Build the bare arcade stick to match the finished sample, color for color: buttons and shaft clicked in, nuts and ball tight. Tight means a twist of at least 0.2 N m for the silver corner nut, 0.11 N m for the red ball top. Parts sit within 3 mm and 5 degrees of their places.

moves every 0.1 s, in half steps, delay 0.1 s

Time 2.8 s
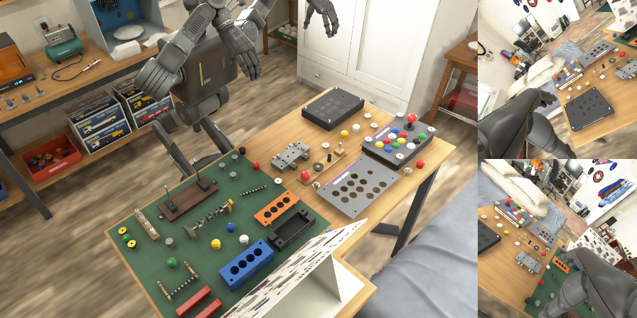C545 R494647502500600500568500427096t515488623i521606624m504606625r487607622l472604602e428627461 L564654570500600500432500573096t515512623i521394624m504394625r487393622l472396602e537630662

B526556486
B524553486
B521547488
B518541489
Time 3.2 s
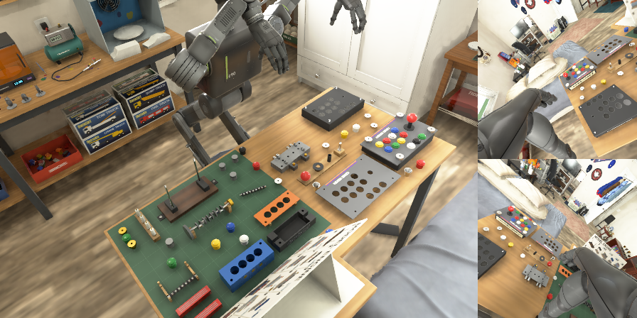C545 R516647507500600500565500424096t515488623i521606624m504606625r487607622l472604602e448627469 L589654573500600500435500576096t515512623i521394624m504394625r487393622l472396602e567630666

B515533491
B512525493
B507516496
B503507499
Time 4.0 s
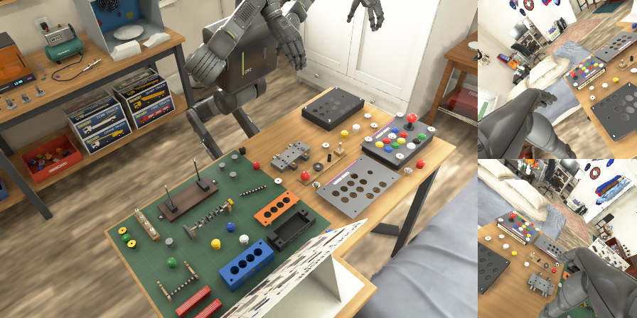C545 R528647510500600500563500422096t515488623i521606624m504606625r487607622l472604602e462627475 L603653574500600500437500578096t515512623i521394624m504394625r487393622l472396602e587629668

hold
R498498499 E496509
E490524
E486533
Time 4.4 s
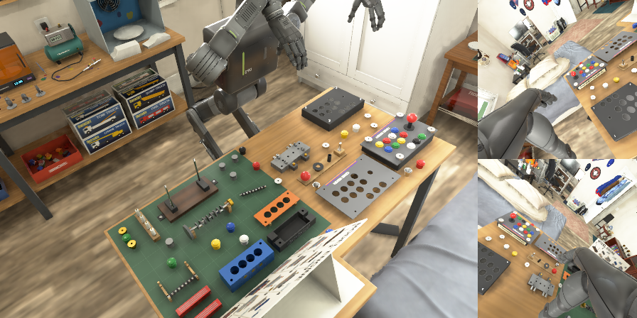C545 R529647511500600500563500422096t515488623i521606624m504606625r487607622l472604602e463627475 L603654574500600500437500578096t515512623i521394624m504394625r487393622l472396602e587630668

E488527
hold
hold
hold
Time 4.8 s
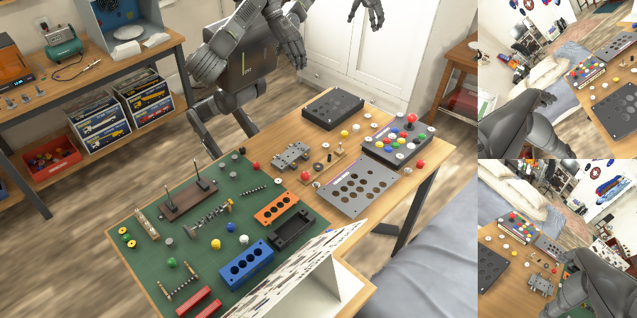C545 R529647510500600500563500422096t515488623i521606624m504606625r487607622l472604602e463627475 L603654574500600500437500578096t515512623i521394624m504394625r487393622l472396602e587630668

hold
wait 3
R497500501503500499500
R499504504507500500500
R502510508516502498500
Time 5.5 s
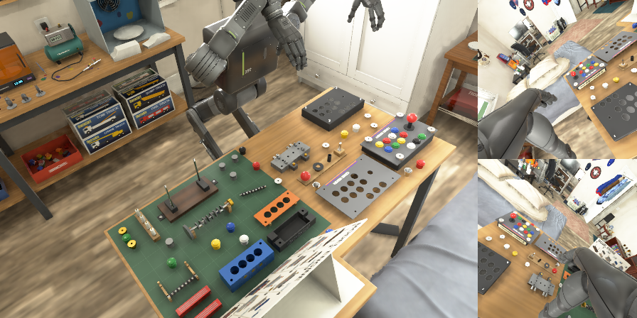C545 R529647511500600501563501422096t515488623i521606624m504606625r487607622l472604602e463627475 L603654574500600500437500578096t515512623i521394624m504394625r487393622l472396602e587630668

R503516514524504497500e496514492
R506522520533506498500e489514491
R506526528543508497500e488518490
R507524536554512498500e487528484
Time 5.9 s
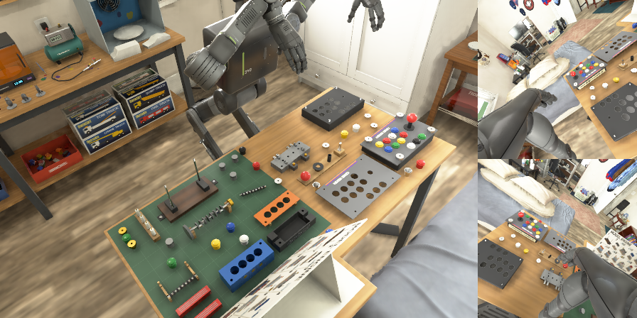C545 R530651515502598520560515422096t515488623i521606624m504606625r487607622l472604602e462630474 L603654574500600500437500578096t515512623i521394624m504394625r487393622l472396602e587630668

R505520544563514499500e486536481
R506514549573520502500e484540480
R506504552582526503500e477542480
R507492550590532509500e479546481
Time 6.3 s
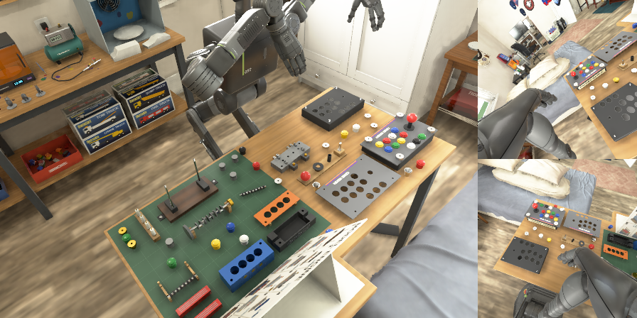C545 R532654526507579561551550430096t515488623i521606624m504606625r487607622l472604602e459636470 L603654574500600500437500578096t515512623i521394624m504394625r487393622l472396602e587630668

R509476544598538514500e476550482
R515460536608544521500e469554482
R520446518614548530500e465554484
R528434494620550536500e464560486
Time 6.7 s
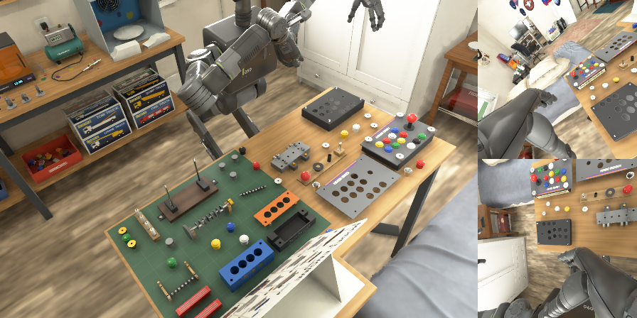C545 R536647536524523594528592471096t515488623i521606624m504606625r487607622l472604602e454646466 L603654574500600500437500578096t515512623i521394624m504394625r487393622l472396602e587630668

R535426465626554545500e462558489
R542426432632554551500e459558492
R552430395638552555500e460556495
R559442359643552556500e461550498
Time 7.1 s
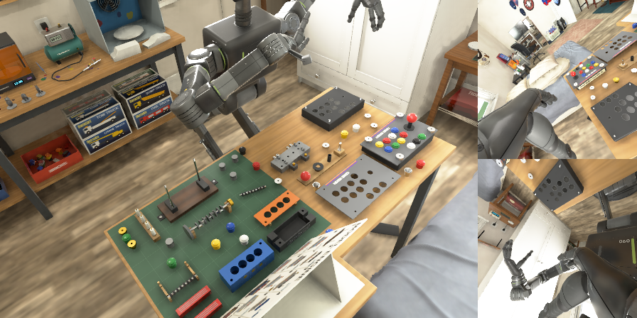C545 R545630527562459567501585552096t515488623i521606624m504606625r487607622l472604602e447657464 L603654574500600500437500578096t515512623i521394624m504394625r487393622l472396602e587630668

R561460332641550552500e467544500
R558482306638550548500e473538501
R553506293633550542500e482530502
R545528283629552537500e489522502
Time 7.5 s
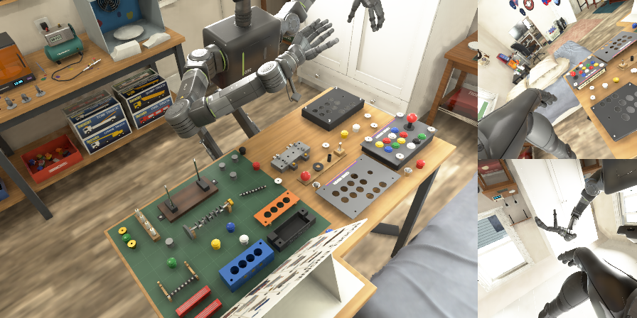C545 R559623488590457492511505599096t515488623i521606624m504606625r487607622l472604602e440665464 L603654574500600500437500578096t515512623i521394624m504394625r487393622l472396602e587630668

R533548290619552530500e497516501
R521564298611554528500
R508578314603552529500
R496586339594550528500
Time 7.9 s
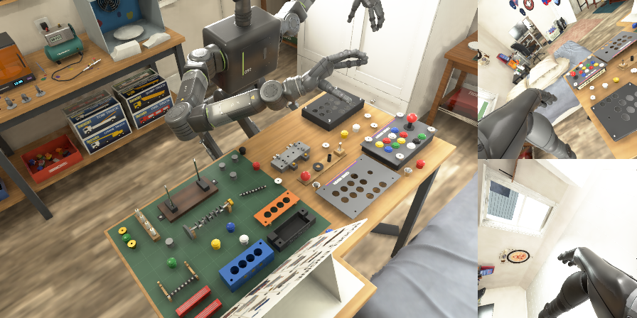C545 R565636444582507443549440563096t515488623i521606624m504606625r487607622l472604602e439668464 L603654574500600500437500578096t515512623i521394624m504394625r487393622l472396602e587630668

R484592365587548528500e520498499
R477596394582542528500e523502498
R471598421579538528500 L497498501
R465594444575534528500
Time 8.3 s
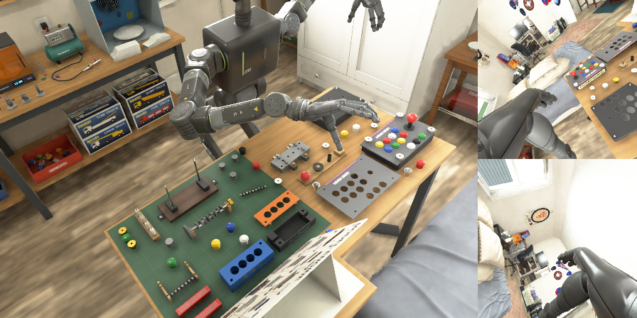C545 R561658418556559442573432501096t515488623i521606624m504606625r487607622l472604602e443667464 L603654574500600500437500578096t515512623i521394624m504394625r487393622l472396602e587630668

R463586466569530526500
R462578485564524526500
R464568500560520525500
R467556510555518522500
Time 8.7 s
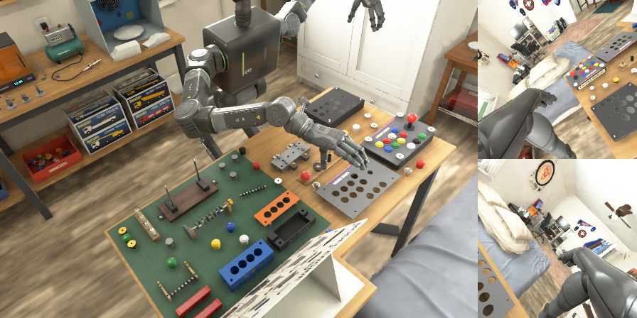C545 R553677413533590470580457458096t515488623i521606624m504606625r487607622l472604602e447666464 L603654574500600500437500578096t515512623i521394624m504394625r487393622l472396602e587630668

R470544516547514519500
R472534520541510518500
R476526522536508514500e509490501
R478520522530506513500e510488499
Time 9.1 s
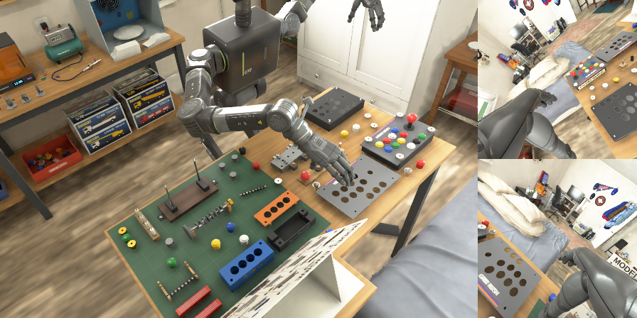C545 R547687417519598499579484441096t515488623i521606624m504606625r487607622l472604602e450665464 L603654574500600500437500578096t515512623i521394624m504394625r487393622l472396602e587630668

R482514517525504509500e507490500
R487508513517502507500e507498500
R492502509509502504500e502498501
hold
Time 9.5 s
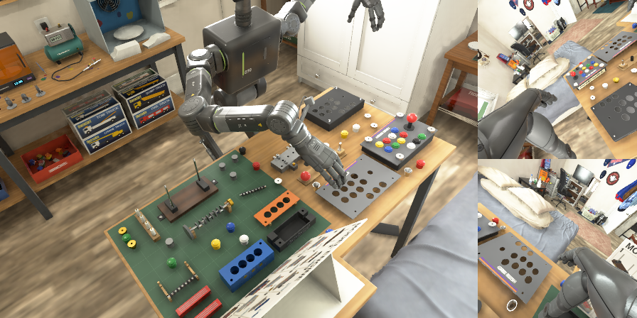C545 R544690421513598514578499437096t515488623i521606624m504606625r487607622l472604602e451663464 L603654574500600500437500578096t515512623i521394624m504394625r487393622l472396602e587630668

hold
R497498501
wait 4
R496496502
R496496502
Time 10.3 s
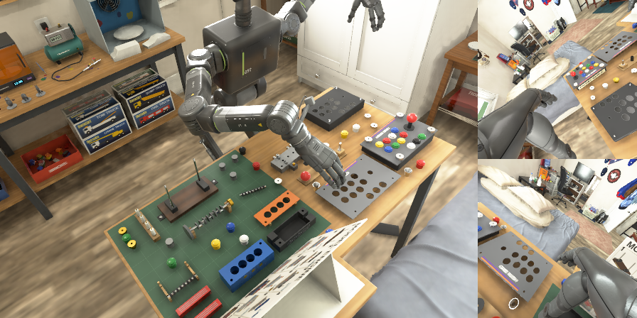C545 R543690421513598515578500437096t515488623i521606624m504606625r487607622l472604602e451663464 L603654574500600500437500578096t515512623i521394624m504394625r487393622l472396602e587630668

hold
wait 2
Li499500500m500510500r500504501
Li497500500m500534493r500524499l501512505
Li495500500m501554471r501557481l505543504
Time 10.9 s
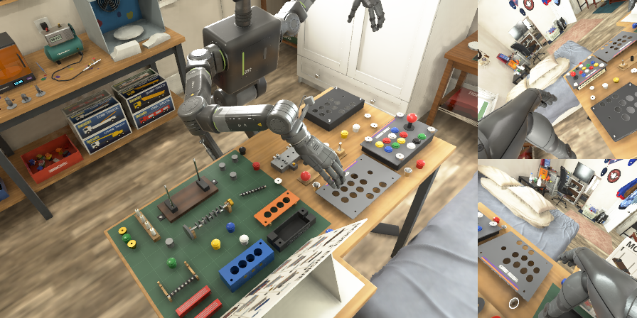C545 R543690421513598515578500437096t515488623i521606624m504606625r487607622l472604602e451663464 L603654574500600500437500578096t515512623i521394624m504396625r487394622l472396602e587630668

Li495500500m502548457r502558455l507562480
Lm502525463r502536452l505548456
Lm501507481r501510469l502520459
Lm500502493r501501490l500502478
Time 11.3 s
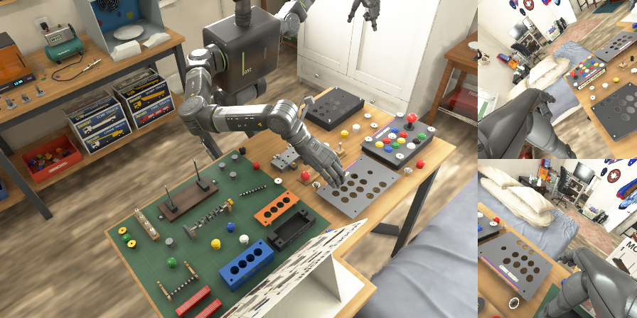C545 R543690421513598515578500437096t515488623i521606624m504606625r487607622l472604602e451663464 L603654574500600500437500578072t515512623i515395624m506455584r489459581l478460584e587630668

Lm500500495l501500495
Lm500500496r500500498l501500498
Ri499500500m500491500r500498500 Lr500500495l500499497
Ri497500500m500470494r500475500l501490505 Lr500500498l500500498
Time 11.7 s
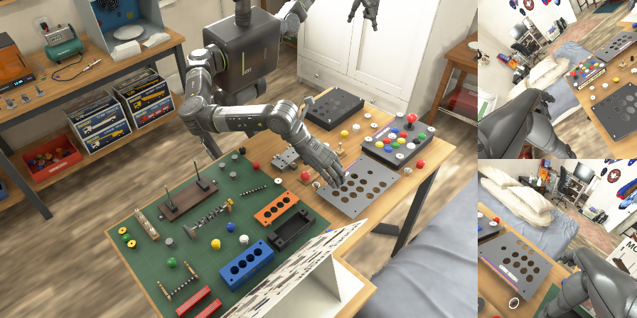C545 R543690421513598515578500437096t515488623i521606624m504606625r487607622l472604602e451663464 L603654574500600500437500578072t515512623i515395624m506456575r490460570l479462563e587630668

Ri495500500m501448474r501445484l504460505 Lr500500498l500500499
Ri495500500m502450454r502442459l507438483 Ll500500499
Rm502472458r502464447l506450456
Rl503478457
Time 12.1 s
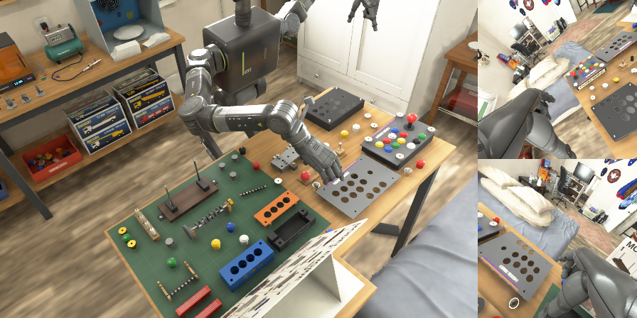C545 R543690421513598515578500437075t515488623i516605624m505552598r488551604l476561605e451663464 L603654574500600500437500578072t515512623i515395624m506456574r490460567l479462560e587630668

Rl500499478
Rr500500496l501500494
Rl501500498
Rt500501500i500496501l500500496 L497498501
R511506505503504499500t500506502i500488502 L497506486
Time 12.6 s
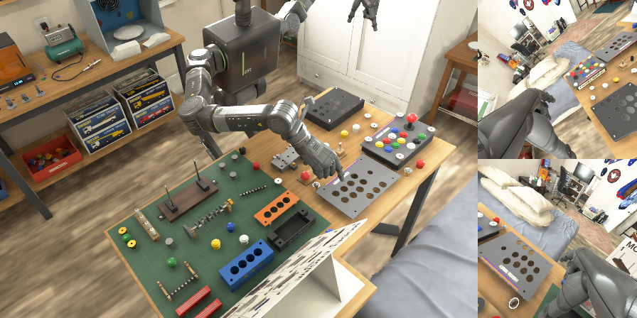C545 R543690421513598515578500437072t515488623i515605624m506544575r490540566l479538563e451663464 L603654574500600500437500578072t515512623i515395624m506456574r490460567l478461559e587630668

R531520511504508498500t500511501i500483501 L497516465
R555540515504510498500t500515501i500486501 L498528441499500502500
R573550517503510495500i500496500 L498536422
R584556522503512495500t500510500i500496500 L497542410
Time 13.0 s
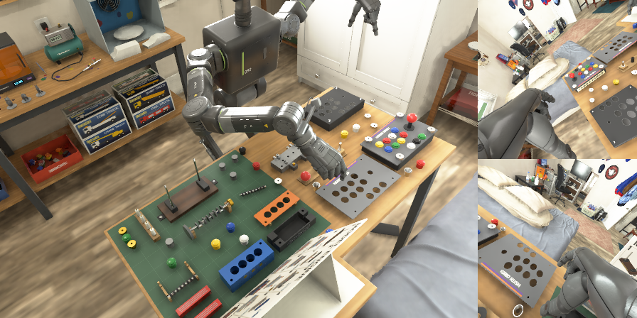C545 R549694423514598517575500434052t515499625i515588625m506544575r490540566l478539560e455665464 L603657567500600500437500578072t515512623i515395624m506456574r490460567l478461559e587624664

R586558523505512496500t500504501i500492500m500500499 L498544405496500502500
R579554521505512496500t500499500i500501500 L498544405
R571548520503512495500t500500499i500499500 L498544405
R554538516501512496500t500513499i501487499m500500498r500500498l501500499 L495544406497500501500e523478400
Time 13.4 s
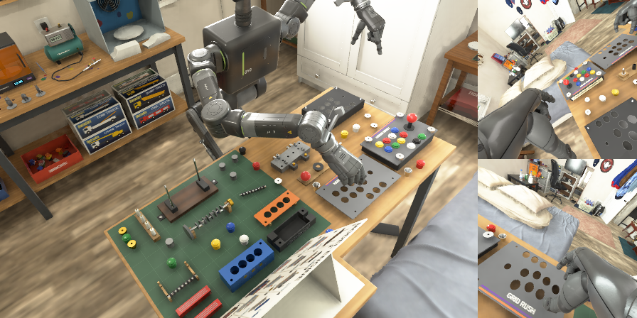C545 R567706427518596519569501428042t515507625i515583626m506544574r490540566l478539560e469670467 L603666548498600499437499578072t515512623i515395624m506456574r490460567l478461559e589612647

R537526513502512497500t500499500i500501500m500499500r501500500l501500500 L496544404496500502500e542508400
R520512506502508497500t499500500i500503500r500500501 L496544404e551530402
R508504503t500498500m500500501r500500501e506498502 L498544405e551538402
Rt500501500 L498544405496498499500e547548404
